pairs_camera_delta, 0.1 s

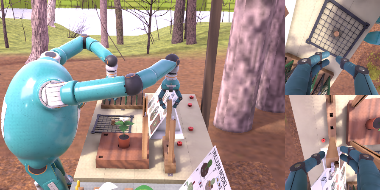R 138 52 1691, -2 92 39, -100 -2 0, 37, tips 0 -27 145, 12 27 147, -12 27 147. L -185 19 2004, -2 92 39, -91 15 -39, 15, tips 0 17 146, 12 -15 147, -12 -15 147. Base. Camera 974, 2 -91 -40

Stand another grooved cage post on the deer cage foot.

R: position x=+0 y=+0 z=+0 grip=-9 thumb thumb_x=+0 thumb_y=+4 thumb_z=+1 index index_x=+0 index_y=-5 index_z=+0 middle middle_x=+0 middle_y=-6 middle_z=+0 | L: position x=+0 y=+0 z=+0 grip=+1 thumb thumb_x=+0 thumb_y=+0 thumb_z=+0 index index_x=+0 index_y=-1 index_z=+0 middle middle_x=+0 middle_y=-1 middle_z=+0
